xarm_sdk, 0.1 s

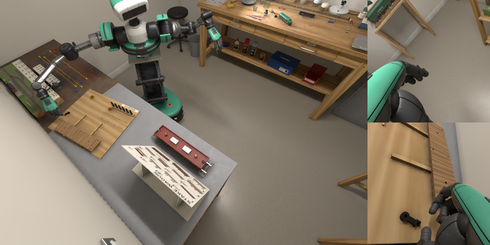R 498 -624 877, 1 0 -100, 89 46 1, 13, tips 18 27 106, 18 66 108, 6 44 74, -10 41 66, -21 39 59. L 240 539 1029, 0 0 -100, -90 -43 0, 96, tips 15 12 123, 21 -106 124, 4 -106 125, -13 -107 122, -28 -104 102. Base. Camera 1378 164 1826, -55 5 -84, 17 98 -5
right.set_servo_cartesian([498.0, -624.2, 876.7, 179.4, 0.1, 117.3])
right.set_gripper_position(111)
right.move_thumb(17.7, 27.4, 106.5)
right.move_index(17.7, 66.3, 107.7)
right.move_middle(6.4, 43.6, 73.8)
right.move_ring(-9.8, 40.6, 65.7)
right.move_little(-20.9, 39.2, 59.5)
left.set_servo_cartesian([239.7, 538.8, 1029.2, 179.7, -0.1, -64.5])
left.set_gripper_position(850)
left.move_thumb(15.1, 12.0, 123.1)
left.move_index(21.1, -105.7, 124.2)
left.move_middle(4.0, -106.2, 125.3)
left.move_ring(-12.5, -106.9, 121.5)
left.move_little(-28.1, -104.4, 102.2)
base.move(0.0, 0.0, 0.0)

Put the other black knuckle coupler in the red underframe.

right.set_servo_cartesian([498.1, -624.2, 872.7, 179.5, 0.3, 117.4])
right.move_thumb(17.6, 27.6, 107.2)
right.move_middle(6.4, 43.4, 73.3)
right.move_ring(-9.8, 40.7, 65.6)
right.move_little(-21.4, 39.3, 58.9)
left.set_servo_cartesian([239.9, 539.1, 1029.0, 179.7, -0.1, -64.5])
